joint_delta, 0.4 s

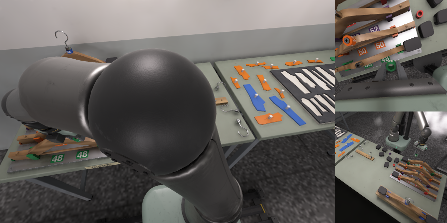R joints -76 17 -19 105 -3 54 75, 308 413 157, 17 1 -98, -24 -97 -6, 26. Torso joints 422. Base. Camera 7 138 627, 61 -10 -79, -16 -99 0

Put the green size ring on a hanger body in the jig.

R499583536326447567386474
